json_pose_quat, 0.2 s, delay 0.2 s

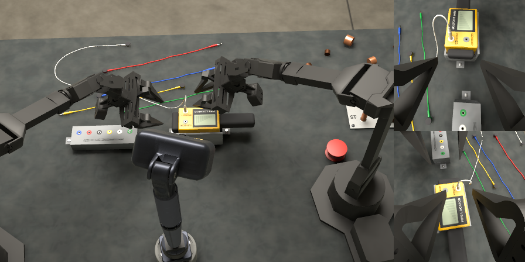R 359 -128 955, 22 62 -75, 96 -28 5, 40. L 360 -19 923, -7 -68 -73, -98 17 -6, 66. Camera -508 1 2167, 53 -7 -84, -19 -98 -3
{"right": {"position": [0.359, -0.128, 0.955], "rotation": [0.193, -0.743, -0.568, -0.297], "gripper": 0.040}, "left": {"position": [0.360, -0.019, 0.923], "rotation": [0.263, 0.592, -0.717, 0.257], "gripper": 0.066}}

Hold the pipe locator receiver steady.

{"right": {"position": [0.361, -0.125, 0.951], "rotation": [0.195, -0.744, -0.567, -0.294], "gripper": 0.031}, "left": {"position": [0.361, -0.021, 0.919], "rotation": [0.263, 0.592, -0.719, 0.254]}}
